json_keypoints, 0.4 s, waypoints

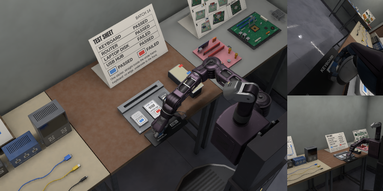R 337 174 821, 0 4 -100, -14 99 4, 5, tips 14 26 91, 15 52 92, 6 36 62, -8 34 56, -18 33 50. Base. Camera -318 766 2430, 45 -35 -82, -63 -78 -2
{"arm": {"points": [337.5, 169.2, 940.8, 339.0, 161.9, 820.3, 335.4, 186.8, 821.4], "thumb": [14.4, 26.5, 90.6], "index": [14.8, 52.3, 91.8], "middle": [5.5, 36.2, 62.2], "ring": [-8.2, 33.7, 55.5], "little": [-17.6, 33.0, 49.8]}, "base": [0.0, 0.0, 0.000]}

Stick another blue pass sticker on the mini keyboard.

{"arm": {"points": [340.3, 169.7, 940.9, 340.2, 162.2, 820.4, 341.3, 187.7, 821.5], "thumb": [14.5, 26.3, 90.5], "index": [14.7, 52.0, 91.8], "middle": [5.5, 36.7, 61.7], "ring": [-8.2, 33.7, 55.0], "little": [-18.3, 33.1, 49.2]}, "base": [0.0, 0.1, 0.001]}
